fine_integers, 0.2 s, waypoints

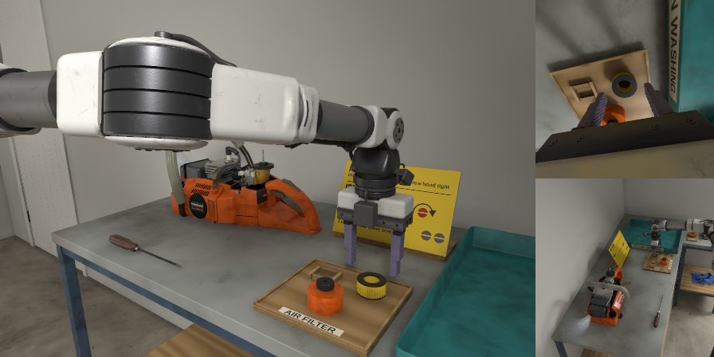R 785 -219 68, 0 0 -100, 39 -92 0, 66. Base. Camera 356 -638 364, 47 85 -24, 87 -49 -4
78481,-21926,6834,30786,6165,-64,6613,0,0,0

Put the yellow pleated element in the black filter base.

78445,-21832,3634,30778,6167,-42,6613,-16,-2,0
